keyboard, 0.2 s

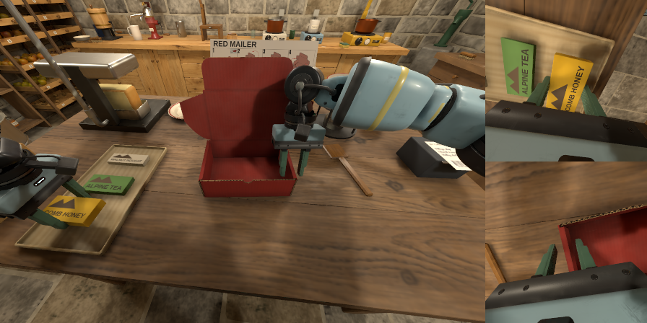R 131 329 282, 1 95 -31, -100 1 0, 37. L -381 335 173, -1 100 0, -9 -1 -100, 57. Base. Head 0 46. Camera 390, 0 72 69, 100 0 0

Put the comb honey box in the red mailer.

R> d7 r35 w3 i8 e2 j1 z4 L> d33 r21 w25 q1 x19
